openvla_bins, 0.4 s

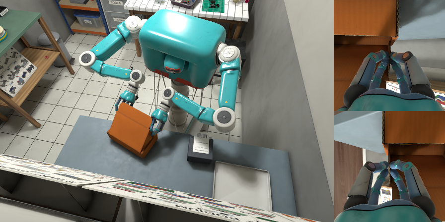R -248 13 1015, -44 90 4, 40 24 -88, 9, tips 0 -11 123, 11 0 123, 0 12 122, -11 0 123. L -76 111 955, -44 90 2, 79 38 48, 1, tips 0 7 122, 6 0 122, 0 -7 122, -7 0 123. Base. Camera 1747, -2 -54 -84

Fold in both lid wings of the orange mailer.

135 105 128 142 134 124 103 128 114 128 142 128 128 128 141 129 114 128 128 128 128 128 128 128 128 0 128 128 128 128 128 128 128 128 129 128 128 128 128 128 128
